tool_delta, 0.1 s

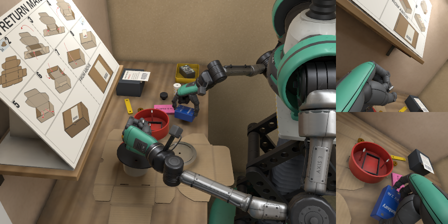R 69 776 982, -1 100 -1, -91 0 41, 48, tips 15 4 124, 15 88 125, 6 44 65, -9 41 57, -21 40 52. L -85 614 735, -1 17 98, 97 25 -3, 0, tips 9 -38 125, 20 -38 72, 6 -37 71, -9 -37 59, -22 -38 55. Base. Camera 839, 0 62 78, 100 0 0

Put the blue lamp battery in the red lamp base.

R501500498500500500485t501516500i501486500m500500498r499501499l500500500 L500500500500500500500t500479493i500503500m501504499r500500500l500500500 B500500500
